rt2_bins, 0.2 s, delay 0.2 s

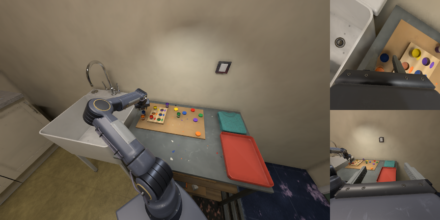R 334 -287 1225, 57 81 -10, 82 -57 5, 110. L 250 742 887, 14 40 -91, 94 -33 0, 43. Base. Head 56 43. Camera 17 70 1506, 41 61 -68, 83 -56 0

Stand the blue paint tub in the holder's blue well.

0 128 128 128 128 128 128 0 128 128 112 128 128 128 155 128 128 128 128 128
